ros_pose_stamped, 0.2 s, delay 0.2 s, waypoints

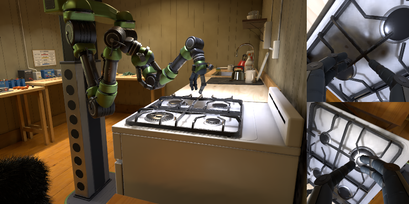R 500 -318 1074, 31 9 -95, -81 -49 -32, 8, tips 0 -13 145, 12 12 146, -12 12 146. L 609 30 1003, -11 13 -99, 67 -72 -17, 43, tips 0 31 146, 12 -29 147, -12 -29 147. Base. Camera 845 -1132 1205, -38 90 -22, 92 38 -3
right_pose: {position: {x: 0.4996, y: -0.3179, z: 1.0736}, orientation: {x: -0.856, y: 0.490, z: -0.114, w: 0.120}}
right_gripper: {position: 0.0084}
right_thumb: {thumb_x: 0.0000, thumb_y: -0.0133, thumb_z: 0.1453}
right_index: {index_x: 0.0115, index_y: 0.0124, index_z: 0.1465}
right_middle: {middle_x: -0.0115, middle_y: 0.0119, middle_z: 0.1462}
left_pose: {position: {x: 0.6095, y: 0.0296, z: 1.0032}, orientation: {x: -0.927, y: -0.365, z: 0.029, w: 0.079}}
left_gripper: {position: 0.0431}
left_thumb: {thumb_x: 0.0000, thumb_y: 0.0309, thumb_z: 0.1457}
left_index: {index_x: 0.0115, index_y: -0.0293, index_z: 0.1468}
left_middle: {middle_x: -0.0115, middle_y: -0.0292, middle_z: 0.1466}
base: {forward: 0.0000, left: 0.0000, turn_left: 0.000}

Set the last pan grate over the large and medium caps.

right_pose: {position: {x: 0.4994, y: -0.3173, z: 1.0738}, orientation: {x: -0.857, y: 0.488, z: -0.115, w: 0.122}}
right_gripper: {position: 0.0079}
right_thumb: {thumb_x: 0.0000, thumb_y: -0.0135, thumb_z: 0.1454}
right_index: {index_x: 0.0115, index_y: 0.0131, index_z: 0.1472}
right_middle: {middle_x: -0.0115, middle_y: 0.0111, middle_z: 0.1462}
left_pose: {position: {x: 0.5734, y: 0.0440, z: 1.0541}, orientation: {x: -0.919, y: -0.368, z: -0.138, w: 0.012}}
left_gripper: {position: 0.0433}
left_thumb: {thumb_x: 0.0000, thumb_y: 0.0307, thumb_z: 0.1457}
left_index: {index_x: 0.0115, index_y: -0.0292, index_z: 0.1469}
left_middle: {middle_x: -0.0115, middle_y: -0.0295, middle_z: 0.1466}
